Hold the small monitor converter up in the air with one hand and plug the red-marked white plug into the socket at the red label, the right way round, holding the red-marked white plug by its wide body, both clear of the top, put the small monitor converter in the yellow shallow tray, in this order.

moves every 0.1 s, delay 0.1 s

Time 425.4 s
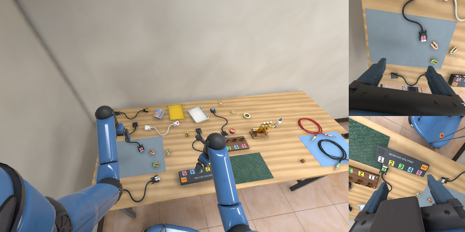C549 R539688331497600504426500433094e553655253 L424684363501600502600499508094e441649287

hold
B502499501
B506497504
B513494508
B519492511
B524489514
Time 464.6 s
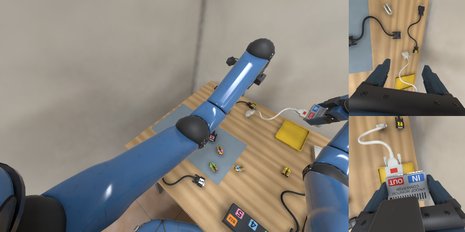C549 R660631364494588547566468568090e611616287 L581606385528588540567453557076e513589312

R498542497491500508500
R497542497491501508500
R497540498492501507500
R498536498493500506500
R499530498494500505500
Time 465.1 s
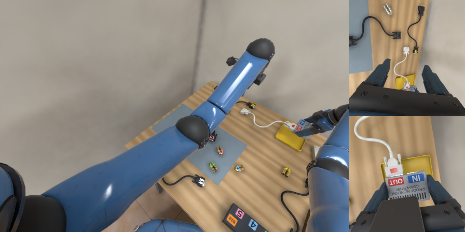C549 R659655363481593531570491571090e613611290 L581606385528588540567453557076e513589311

R499523499496500503500
R499515499
R500509499
R500506499500500500500
R500503500
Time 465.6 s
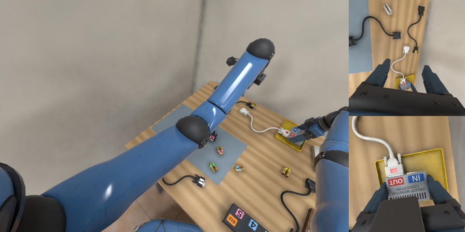C549 R659668362476594525570499571090e615604292 L581606385528588540567453557076e513589311

hold
hold
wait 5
R499499500500500500510
hold
hold
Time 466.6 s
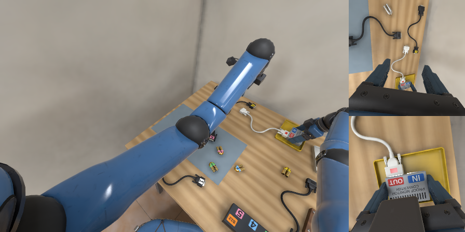C549 R659669362476594525570499572090e616603293 L581606385528588540567453557076e513589312

hold
hold
hold
R500498500
R501495499
R501490499
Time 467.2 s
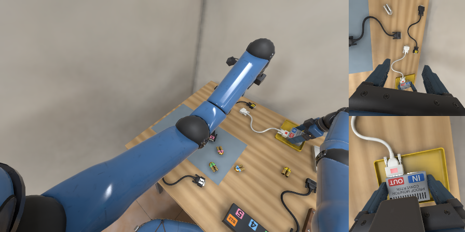C549 R659668362476594525570500572094e616603293 L581606385528588540567453557076e513589312

R501485498
R502479497
R503473496
R503467496
R504462495
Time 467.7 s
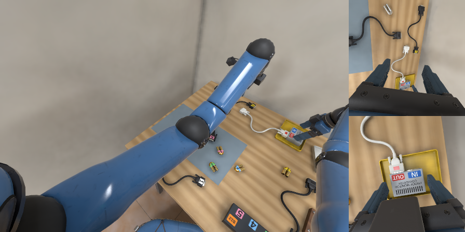C549 R660658361476594525570499571094e616604292 L581606385528588540567453557076e513589312

R505460494
R505460494499500500500
R504466496
R503476497
R501487498
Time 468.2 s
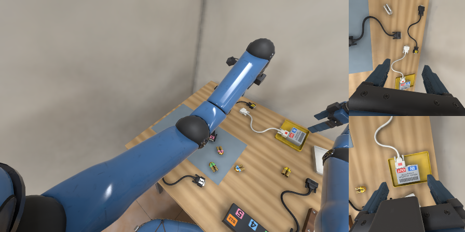C549 R662638359476594524570500571094e619600292 L581606385528588540567453557076e513589312

R500495500
hold
R500500500
hold
hold
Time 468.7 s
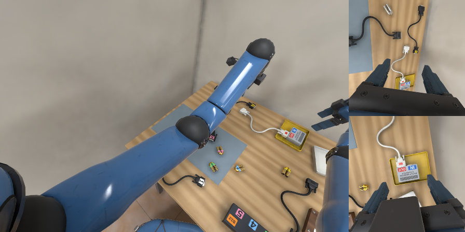C549 R663635358476594524570500571094e619598292 L581606385528588540567453557076e513589312

hold
hold
hold
hold
hold
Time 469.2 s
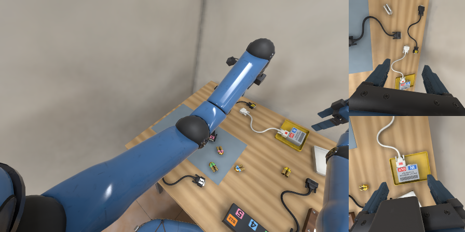C549 R663635358476594524570500571094e619598292 L581606385528588540567453557076e513589312

done
